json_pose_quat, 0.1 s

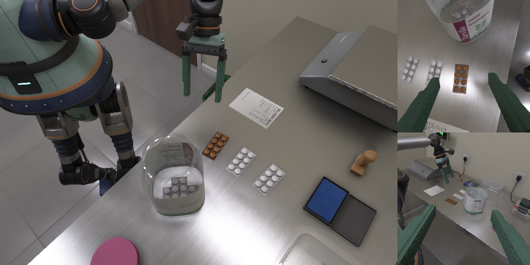R 258 -63 415, 17 94 -28, 98 -17 5, 80. L 276 497 205, 42 -10 -90, -44 -89 -11, 70. Camera 694 478 665, -56 0 -83, 7 100 -4
{"right": {"position": [0.258, -0.063, 0.415], "rotation": [0.373, -0.600, -0.528, -0.471], "gripper": 0.080}, "left": {"position": [0.276, 0.497, 0.205], "rotation": [0.003, -0.946, 0.236, -0.222], "gripper": 0.070}}

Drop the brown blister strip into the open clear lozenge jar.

{"left": {"position": [0.277, 0.512, 0.156], "rotation": [-0.016, -0.947, 0.227, -0.229], "gripper": 0.067}}
